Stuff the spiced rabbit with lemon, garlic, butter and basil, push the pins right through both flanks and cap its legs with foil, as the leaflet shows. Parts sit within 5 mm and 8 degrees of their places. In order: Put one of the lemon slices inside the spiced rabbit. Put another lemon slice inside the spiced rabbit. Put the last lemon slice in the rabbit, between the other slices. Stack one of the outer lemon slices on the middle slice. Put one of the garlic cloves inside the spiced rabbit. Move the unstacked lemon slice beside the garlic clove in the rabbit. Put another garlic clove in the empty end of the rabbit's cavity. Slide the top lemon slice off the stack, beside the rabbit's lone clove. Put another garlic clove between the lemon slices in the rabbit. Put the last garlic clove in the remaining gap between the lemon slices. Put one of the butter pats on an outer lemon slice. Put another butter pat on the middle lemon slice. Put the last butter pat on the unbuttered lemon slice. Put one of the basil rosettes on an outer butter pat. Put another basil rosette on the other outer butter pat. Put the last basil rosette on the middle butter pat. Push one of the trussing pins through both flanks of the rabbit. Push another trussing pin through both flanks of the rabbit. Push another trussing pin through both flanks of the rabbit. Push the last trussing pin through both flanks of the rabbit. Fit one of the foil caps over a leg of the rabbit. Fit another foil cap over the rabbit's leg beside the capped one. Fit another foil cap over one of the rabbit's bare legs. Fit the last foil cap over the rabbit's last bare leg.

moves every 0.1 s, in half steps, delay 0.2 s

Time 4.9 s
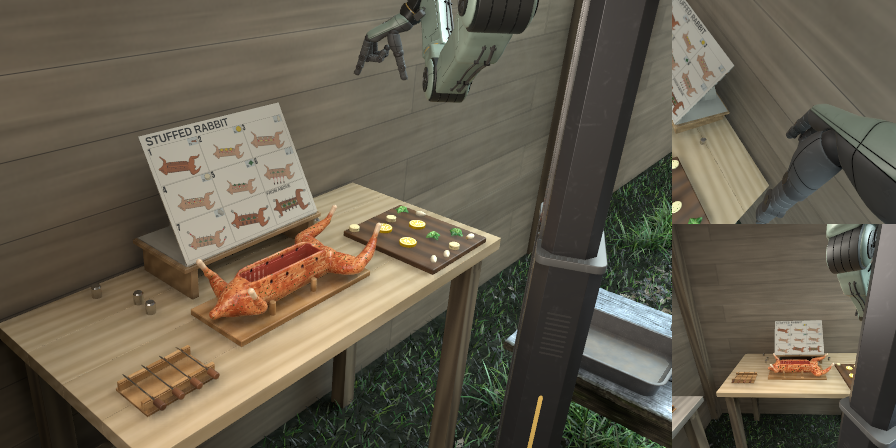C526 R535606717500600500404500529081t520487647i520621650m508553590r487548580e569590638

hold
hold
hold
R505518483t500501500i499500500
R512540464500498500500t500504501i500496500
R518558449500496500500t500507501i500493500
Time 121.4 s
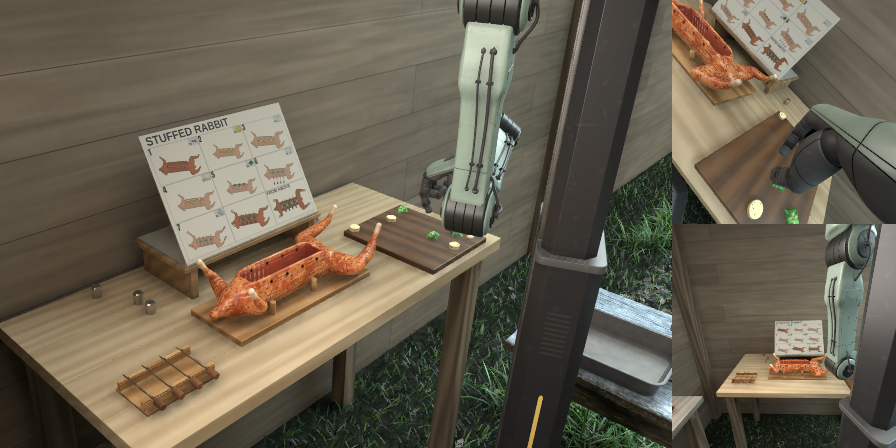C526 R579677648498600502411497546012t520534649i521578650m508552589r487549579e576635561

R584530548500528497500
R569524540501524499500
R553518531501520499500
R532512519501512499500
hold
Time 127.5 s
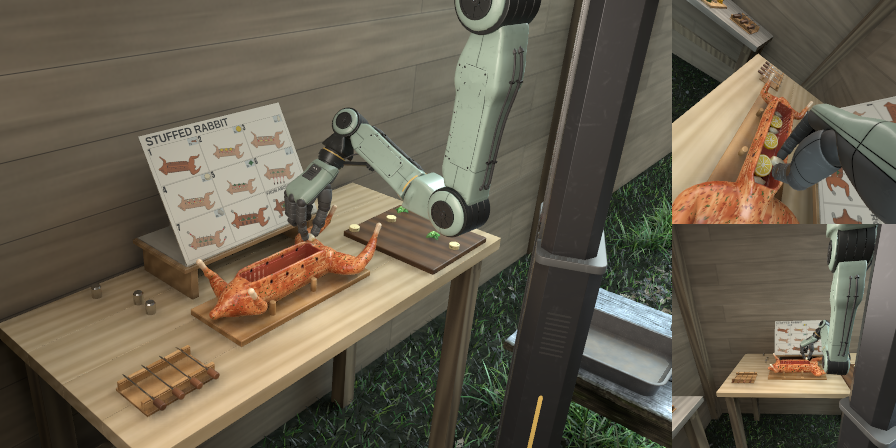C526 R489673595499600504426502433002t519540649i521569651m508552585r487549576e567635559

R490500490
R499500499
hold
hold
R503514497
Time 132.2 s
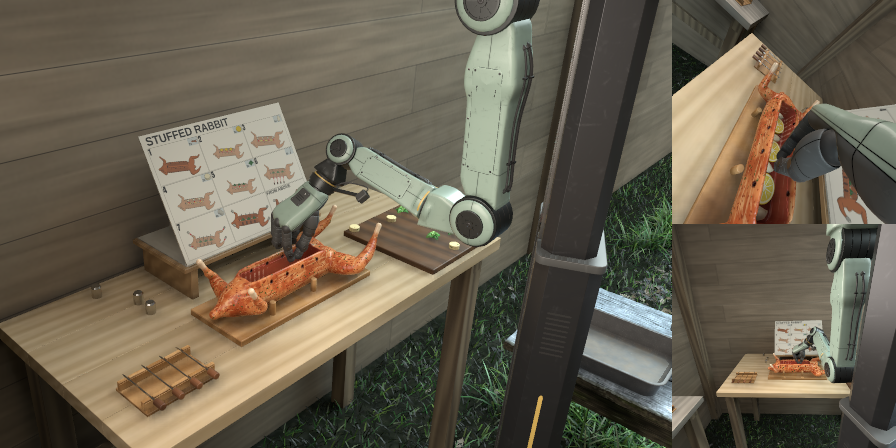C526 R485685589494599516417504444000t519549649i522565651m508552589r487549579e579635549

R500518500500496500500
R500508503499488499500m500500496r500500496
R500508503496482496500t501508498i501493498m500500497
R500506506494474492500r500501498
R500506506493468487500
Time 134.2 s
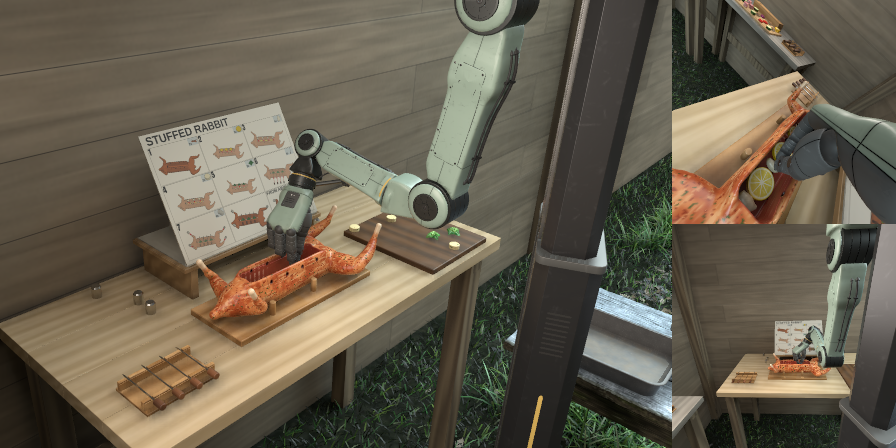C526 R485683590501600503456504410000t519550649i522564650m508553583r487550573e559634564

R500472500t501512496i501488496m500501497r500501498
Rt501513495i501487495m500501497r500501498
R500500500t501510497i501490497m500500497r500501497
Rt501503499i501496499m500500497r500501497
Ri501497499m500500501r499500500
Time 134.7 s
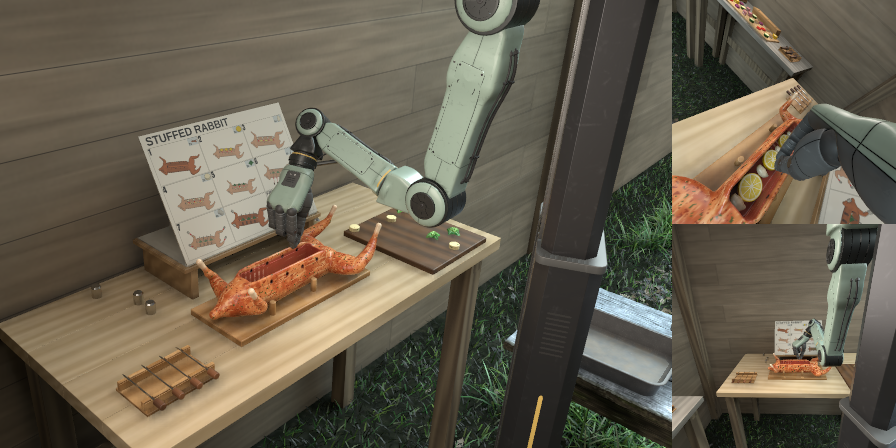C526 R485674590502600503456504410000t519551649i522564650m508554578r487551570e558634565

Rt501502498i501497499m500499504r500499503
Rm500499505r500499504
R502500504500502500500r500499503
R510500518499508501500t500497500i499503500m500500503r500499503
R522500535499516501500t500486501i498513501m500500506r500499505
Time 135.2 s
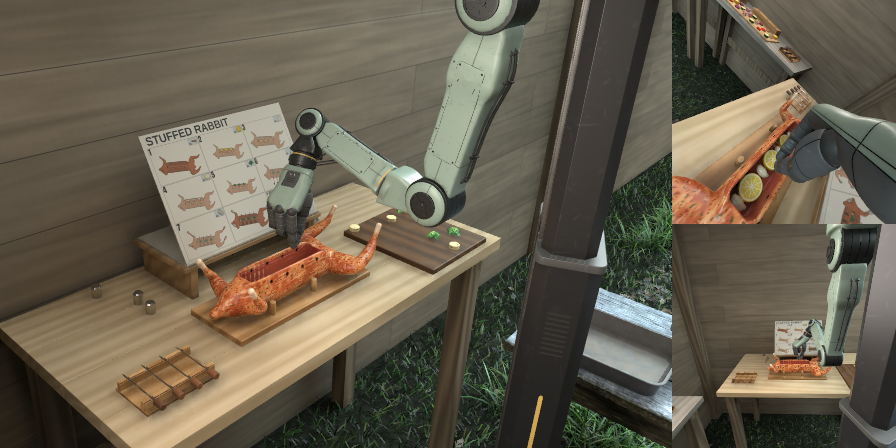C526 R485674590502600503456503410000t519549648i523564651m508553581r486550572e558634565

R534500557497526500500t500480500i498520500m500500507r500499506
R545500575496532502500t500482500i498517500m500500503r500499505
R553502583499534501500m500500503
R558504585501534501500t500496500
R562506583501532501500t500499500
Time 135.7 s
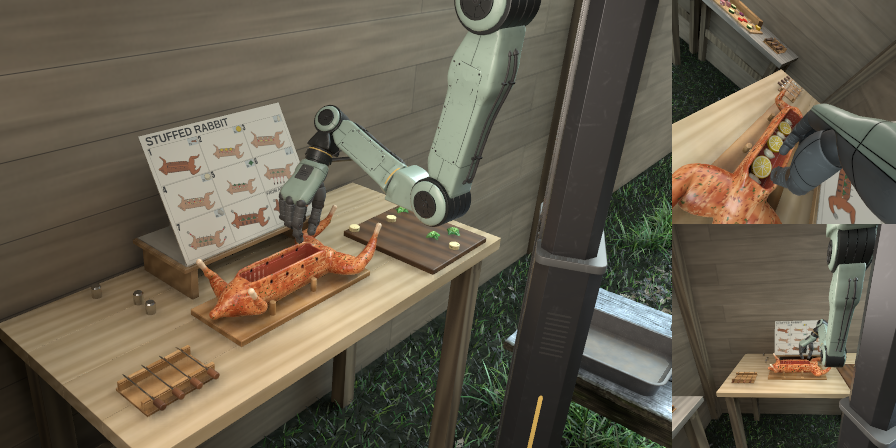C526 R494674604500600500437500422019t519529648i520583651m508553588r486548579e563634567

R566510581500528500500
R569512581500524500500t500501500
R566514581501518499500
R561518584503510497500
R555520587503502497500
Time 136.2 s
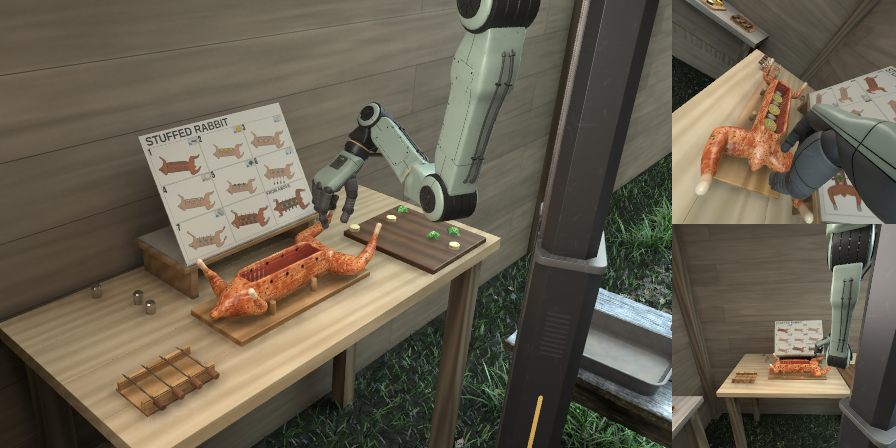C526 R512676627498600498418498442022t519528648i520585651m508552590r486548579e566634572

R541522591501492499500
R525524593501482499500
R510520586503478497500
R495516575503478497500
R488514565501478499500
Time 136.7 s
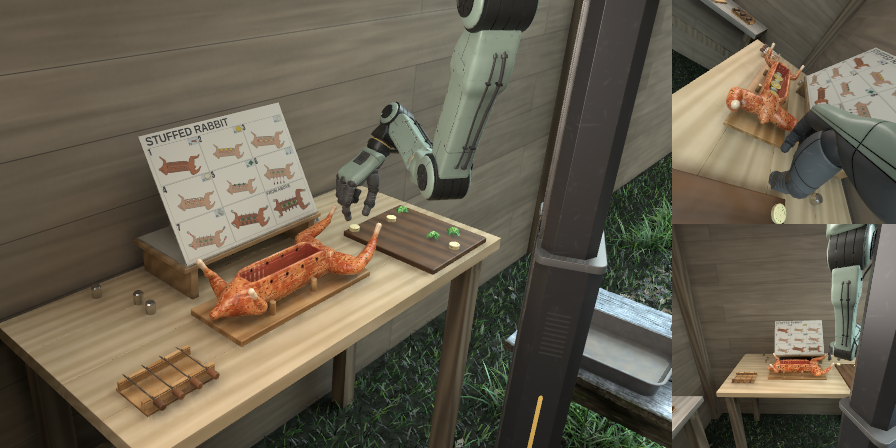C526 R523682652499600498422498437021t519528648i520585651m508552590r486548579e563627595

R485512554503480500500
R484506540503484500500
R491502522
hold
hold
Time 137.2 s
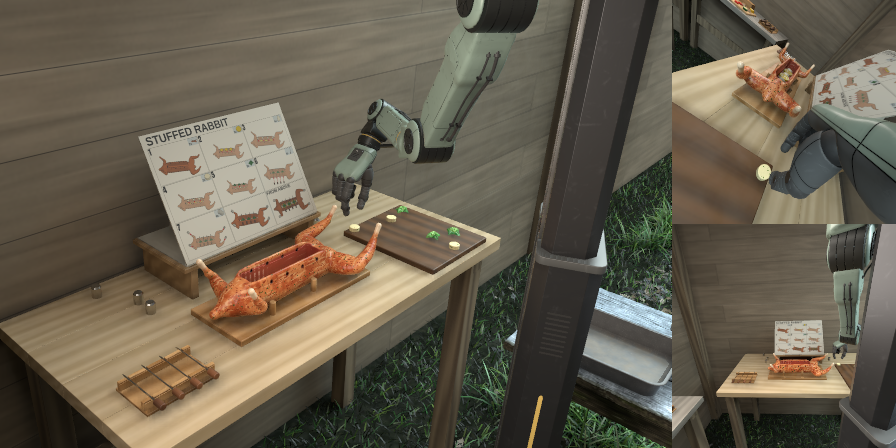C526 R520686667500600499434499425021t519528648i520585651m508552590r486548579e558616612

hold
R500500500
R501508499
R507528496
R511544491
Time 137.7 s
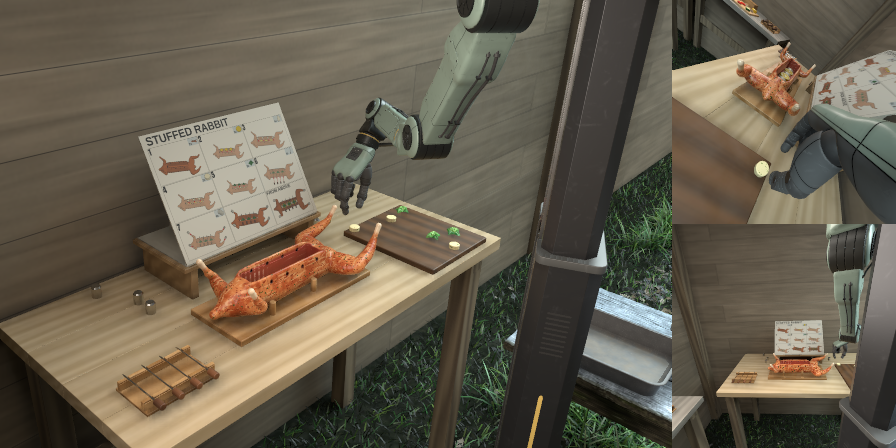C526 R520686667500600499434499425021t519528648i520585651m508552590r486548579e558616612

R510548493
R506546497
R501534499
R500522500
hold
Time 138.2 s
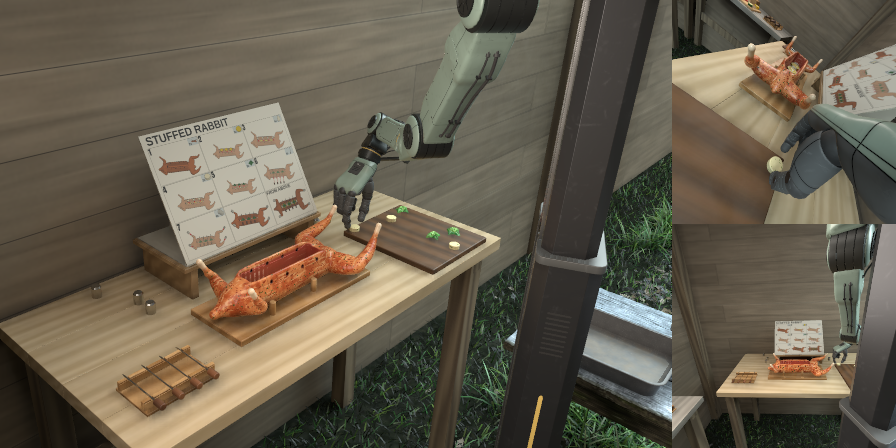C526 R522698665500600499434499425021t519528648i520585651m508552590r486548579e558615613

hold
Rt500499501i500498500
Rt500502501i500494500
Rt500503501i501493500
Rt500505500i501493500
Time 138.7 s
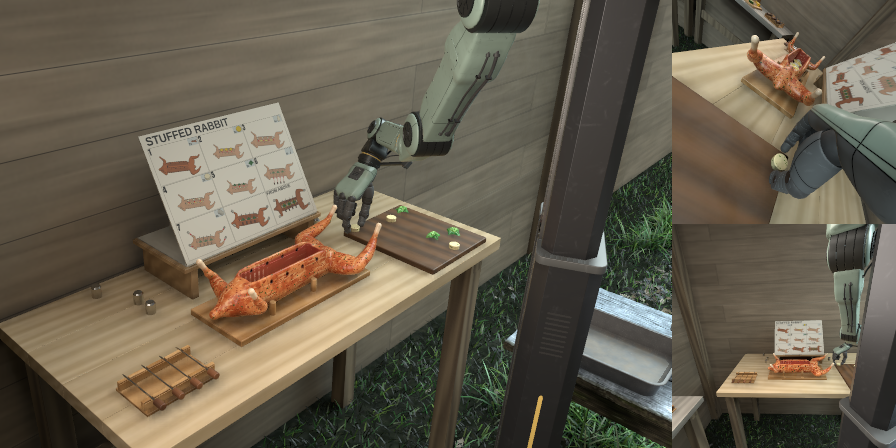C526 R522699666500600500434500425020t520529649i520584651m508552590r486548579e558615613

Rt500506500i501493500
Rt499507499i500498499
Rt500506500i500498499
Rt500506500
hold
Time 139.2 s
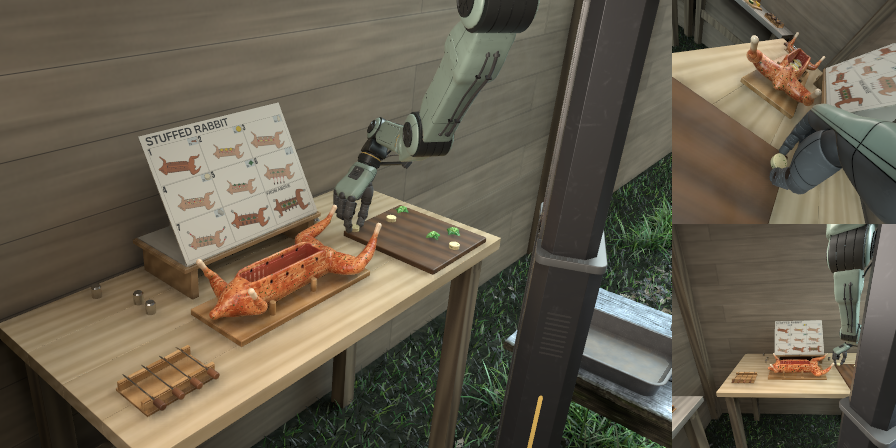C526 R522699666500600500434500425013t520534649i521579651m508552590r486548579e558615613

Rt500504499i501495499
Rt500506498i501492498m500500497r500501498
Rm500499496r500500496
Rt500507498i501493499
Rm500500496r500500497
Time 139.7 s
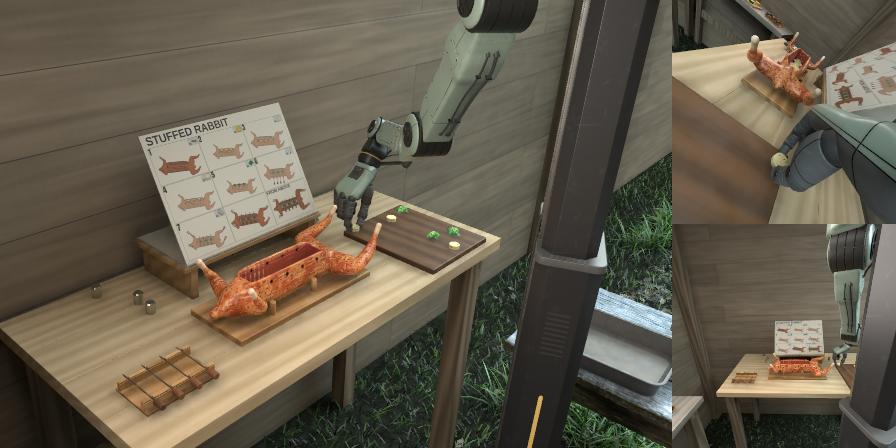C526 R522699666500600500434500425011t520535649i521577650m508553588r486549578e558615613

Rm500500496r500500497
hold
R500500497m500500497r500501497
R500492497
R500476494499502501500
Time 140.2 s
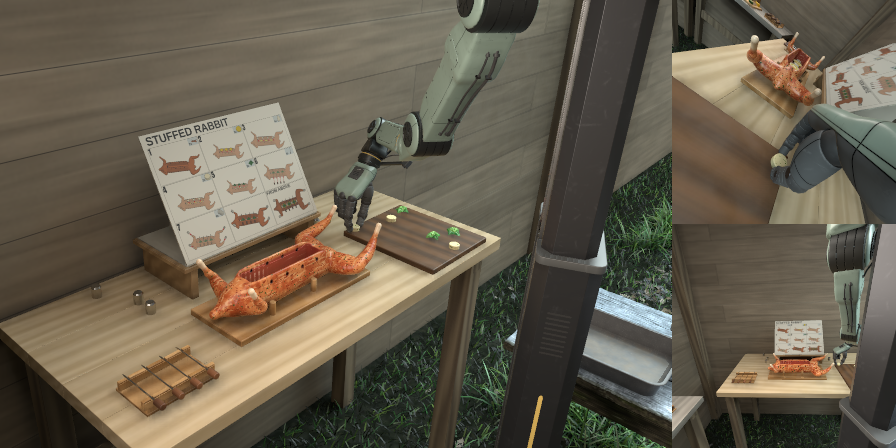C526 R522699666500600500434499425010t520535649i521576651m508552583r486548573e558615613

R502460486496506504500
R506456470496512504500
R507460457496520504500
R507464449494524503500
R504466443496524502500
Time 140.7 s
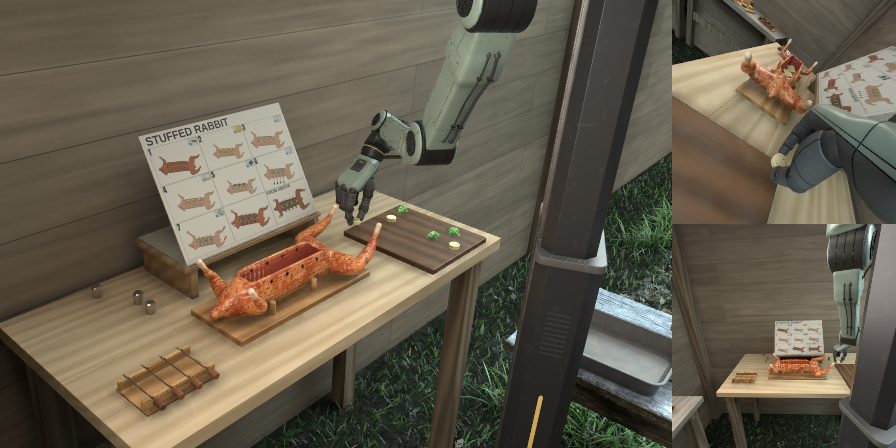C526 R523690661497600498429496430010t519536649i521577651m508552581r486550571e562623603

R499468436499524501500
R494470431499526501500
R485470420497526500500
R475470410499524499500t502507498i500494498m500501499r500501500
R465474406500518500500
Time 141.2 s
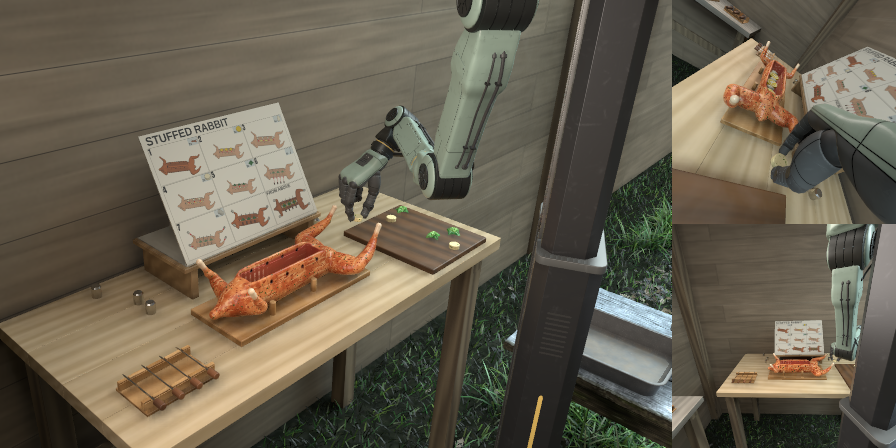C526 R522681644495600497414494449010t519536649i521577651m508552581r486550571e567632579

R456476407499508501500
R449480411499500501500
R445486415499492501500
R441490417499486501500
R437490418496480502500
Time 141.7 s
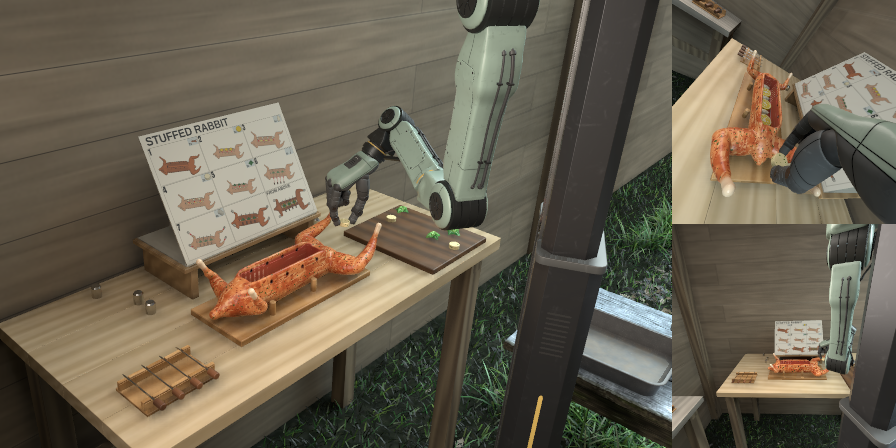C526 R511674619495600498410495457010t521536648i520577650m508553580r486550571e570636559

R432492420497476503500
R431494421499476501500
R430498423499474501500
R426498424497474503500t500506499
R424498429497478503500
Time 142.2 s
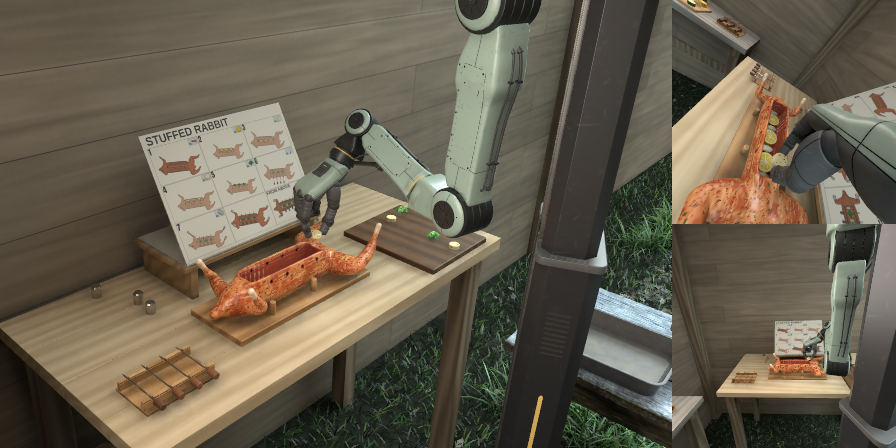C526 R493672597496600497420495440010t521536648i520577650m508553580r486550571e569636557

R426500430499480501500
R429500433499484501500
R434500438497490503500
R449498452
R468498467499498501500
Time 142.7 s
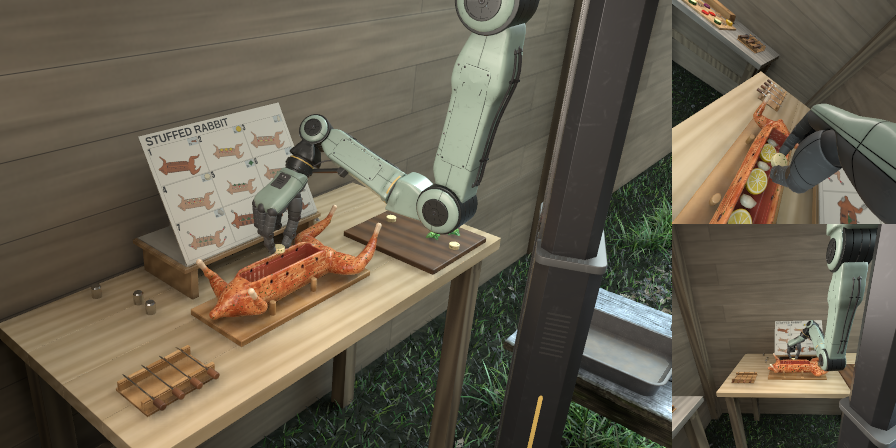C526 R473672578497600496433495426010t521536649i521577650m508553580r486550571e561635561

R483498484
hold
hold
R506520497
R510538493499500501500
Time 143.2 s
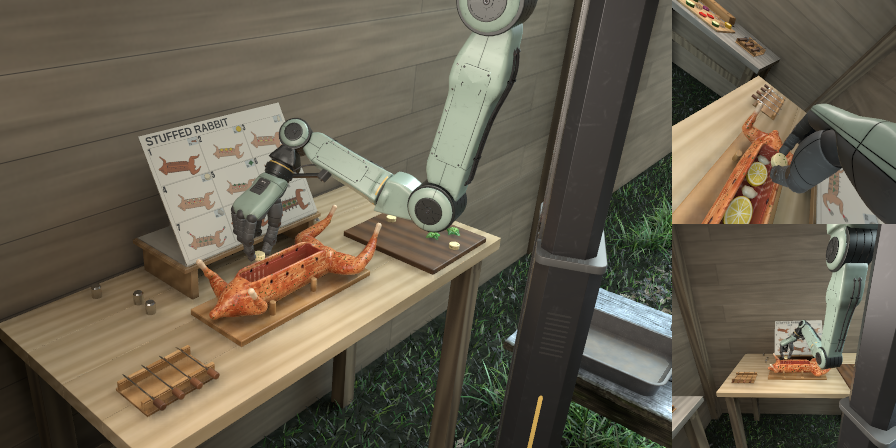C526 R467672572497600496434495425010t521536649i521577650m508553580r486550571e559635561

R508546494
R503548497
R501546499
R500538500
R500528500
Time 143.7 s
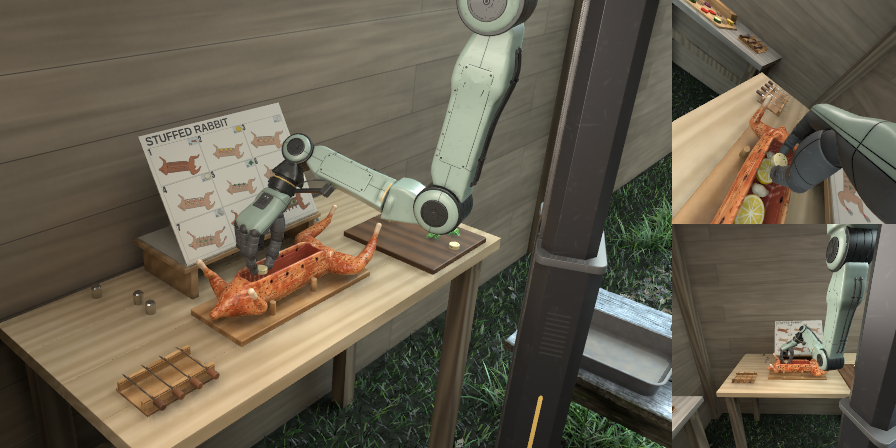C526 R468683571496600495434494425010t521536649i521577650m508553580r486551571e562635560

R500518500t500505499i501495499
R500508500t500502500i500498500
Rt500499500i500501500
hold
R500500500t500499500i500501500
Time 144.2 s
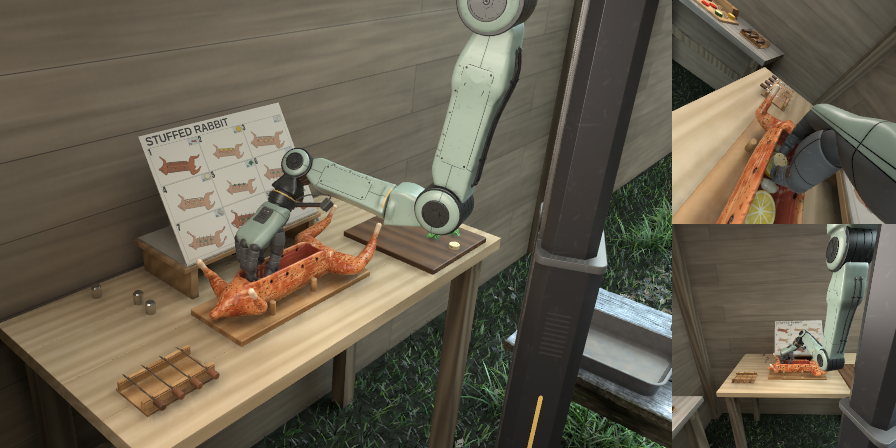C526 R468689571496600495434494425011t520535649i520578651m508553580r486551571e562635559

Rt500499500i500501500
Rt500497500i499503500
hold
Ri500501500m500500502r500499502
Rr500499505
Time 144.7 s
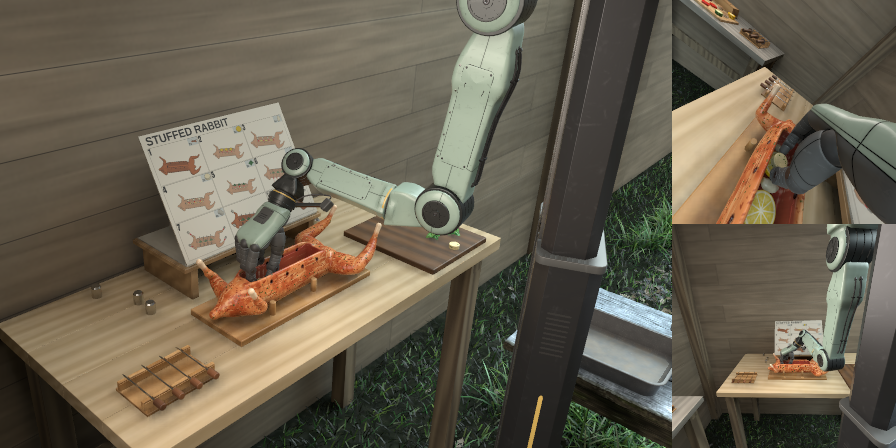C526 R468689571496600495434494425015t520533649i520580651m508553580r486551571e562635559

Rt499500500m500500503r500499506
Rr500499505
Rm500500503r500499503
Rr500499502
Rm500500503
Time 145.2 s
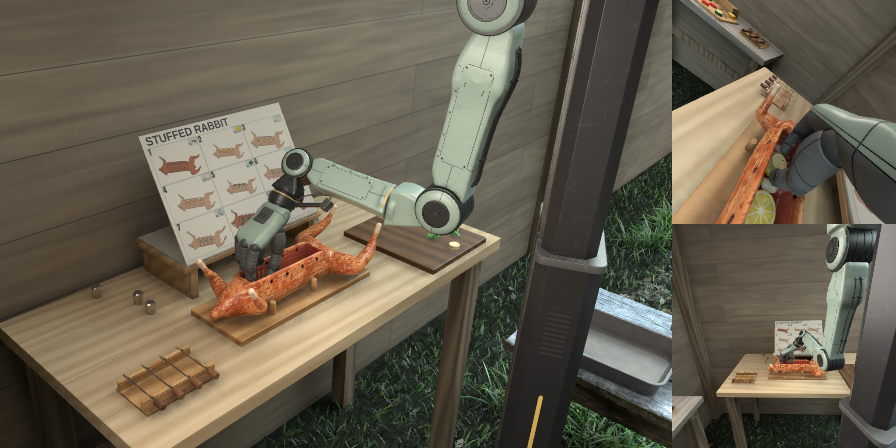C526 R468689571496600495434494425017t519531649i520581651m508553583r486549578e562635559

R500496500
R500482500m499500503
R500462500
R503440503500502500500m500500502
R509430511501504499500m500500502
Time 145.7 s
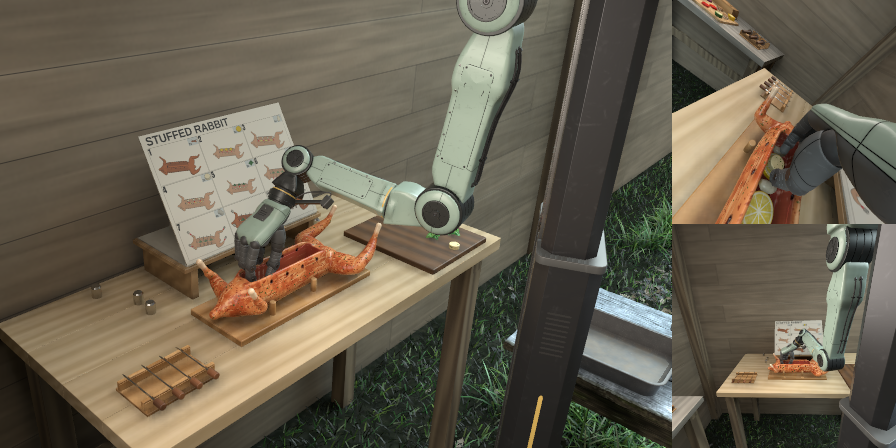C526 R468684571496600495434494425017t519531649i520581651m508553587r486548579e562635559

R530448542501510499500t500497499i499503499
R552474571501514499500
R565492586500514497500t500497500
R566498590500514497500
R566504590501512499500
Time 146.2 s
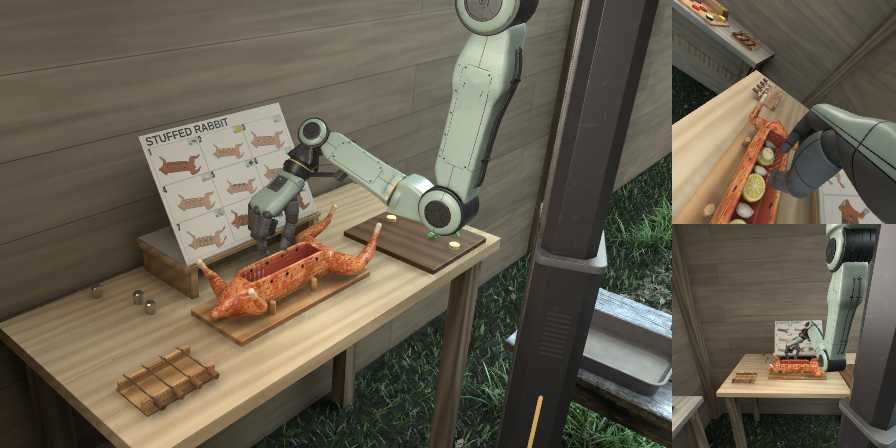C526 R478673584496600496427494431020t519529648i520584650m508553589r486548579e565635559

R568506588503512497500
R568508588501512496500
R568508588501510496500
R568510588503510497500
R568510591503512497500
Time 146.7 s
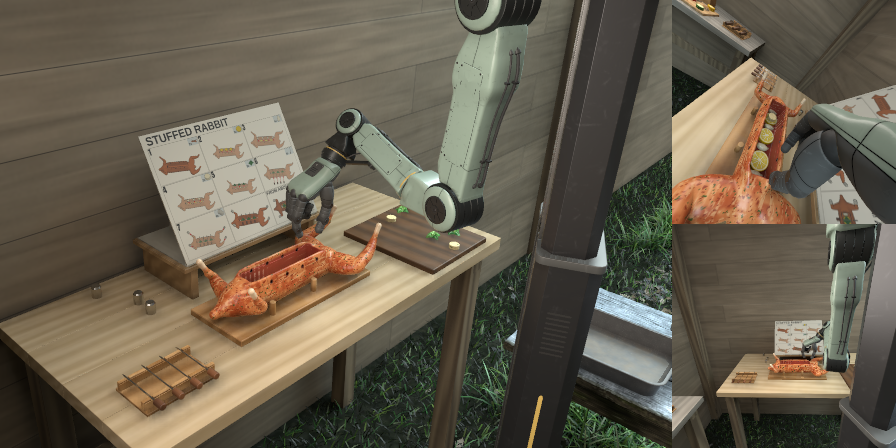C526 R497674609496600497420495440021t519528649i520584650m508553589r486548579e567635563

R568510591503512497500
R566512590501510496500
R565514589501510496500
R564514590503510497500
R564516593503512497500
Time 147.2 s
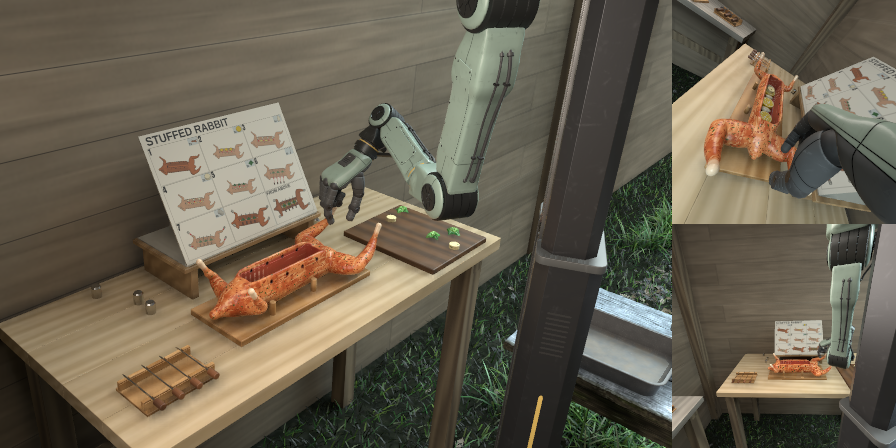C526 R515677633496600497414496449021t519528649i520584650m508553589r486548579e566633574

R564516593501512496500
R561516593503510497500
R559516594503510497500
R558516596503510497500
R557516594503510497500
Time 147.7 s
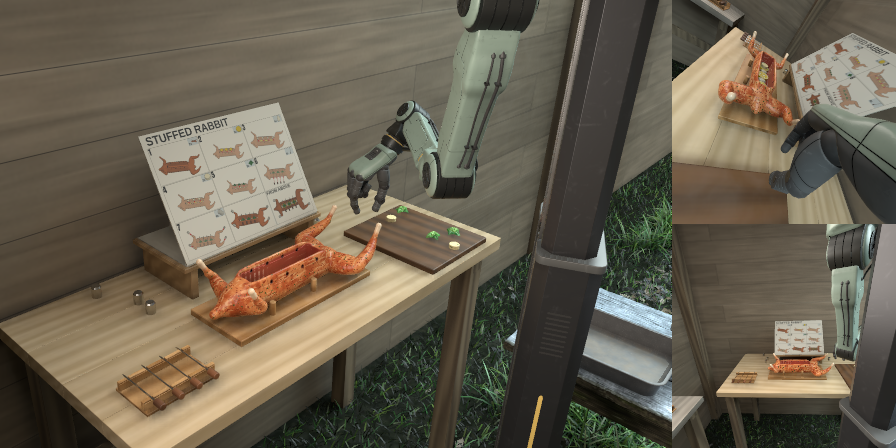C526 R532681659497600498409497458021t519528649i520584650m508553589r486548579e568628592

R554516592503510497500
R549514585503510497500
R540512568503508497500
R528508549501506499500
R515504525
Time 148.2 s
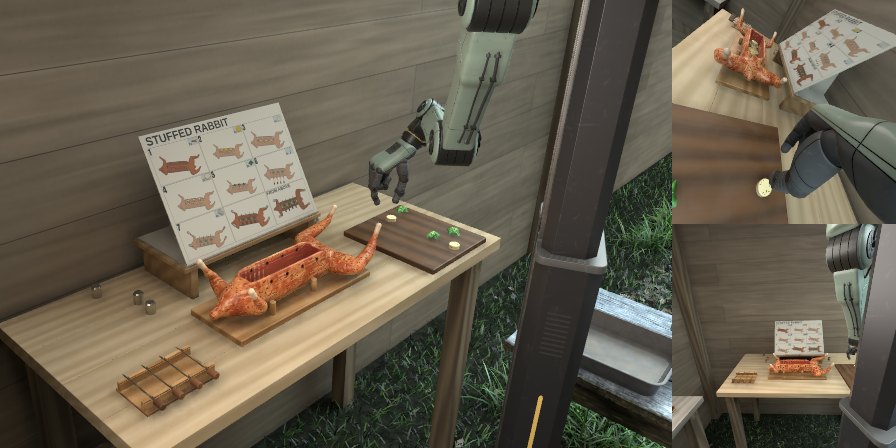C526 R546685682499600499406498466021t519528649i520584650m508553589r486548579e573617613

R504500507503502500500
hold
hold
R501524493
R505546489
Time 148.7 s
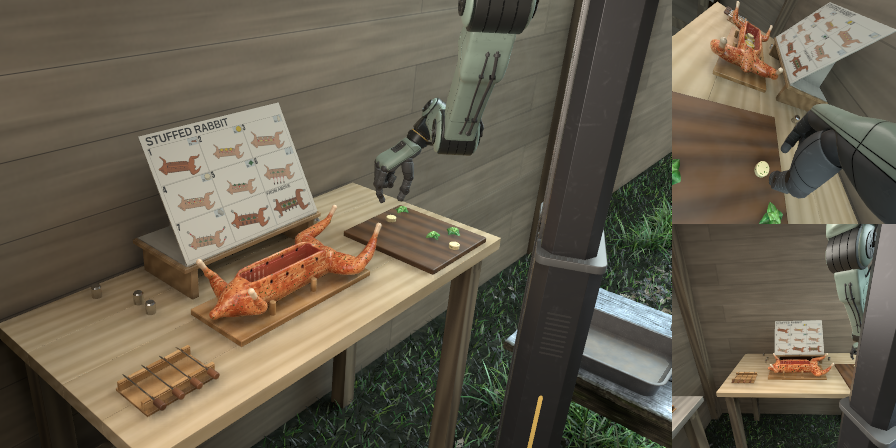C526 R548686685499600500405499468021t519528649i520584650m508553589r486548579e574615616

R504552490
R503546494
R501536496
R501524499501500499500
R500510500
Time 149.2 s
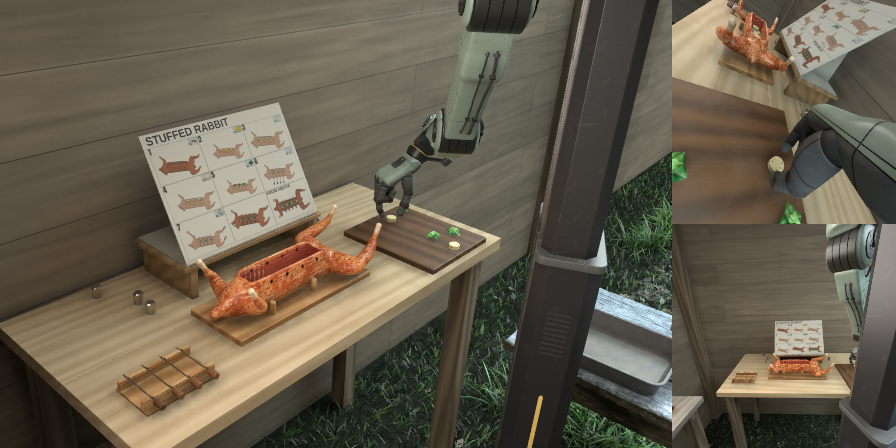C526 R548698683499600499405498468021t519528649i520584650m508553589r486548579e574614617

R500504500
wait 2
Rt499504500i500498500
Rt499505500i500496500
R499504499
Rt499506500i500496501
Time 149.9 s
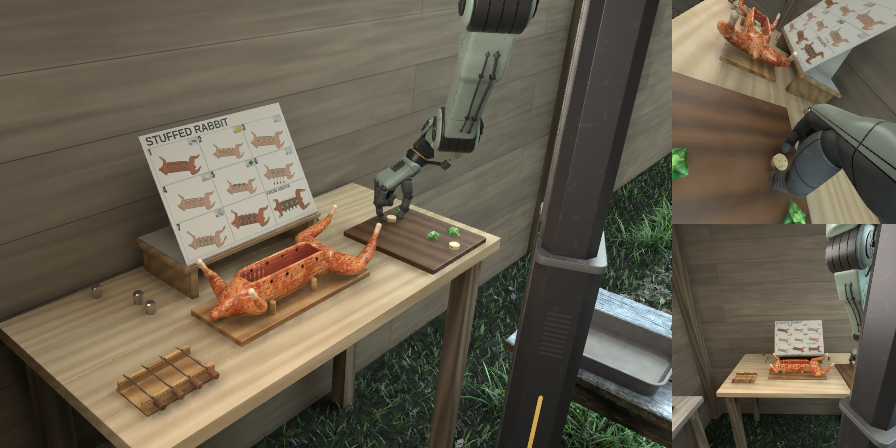C526 R549699683500600500405500468019t520529649i520583650m508553589r486548579e574614617

Ri500496500
Rt500506499i501495500
Rt500506500i501494500
Rt500503499i500498499
Rt500506498i500495498m500500498r500501498
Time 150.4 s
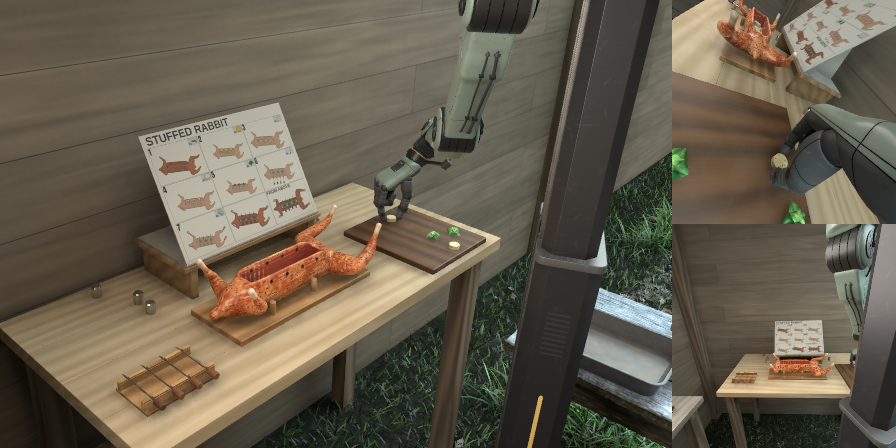C526 R549699683500600500405500468013t519534649i521578650m508553589r486548579e574613617

Rm500500496r500500496
Rt501507499i501495499
Rm500500496r500500497
Rm500500496r500500497
hold
